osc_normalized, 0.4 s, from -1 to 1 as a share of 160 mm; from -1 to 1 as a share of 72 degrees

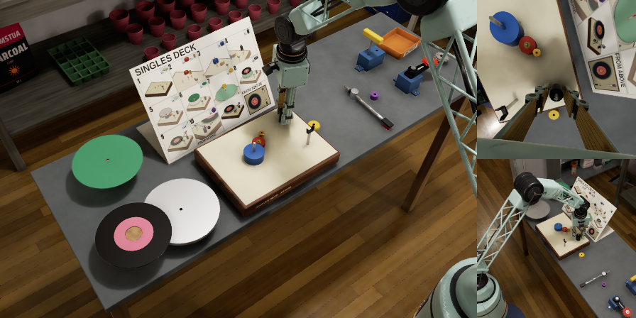R 829 14 99, 0 0 -100, 91 -41 0, 41. Camera 0 806 1207, 52 -38 -76, -58 -81 1

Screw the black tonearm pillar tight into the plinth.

[0.000, 0.000, 0.000, 0.000, 0.000, -0.300, 0.81]
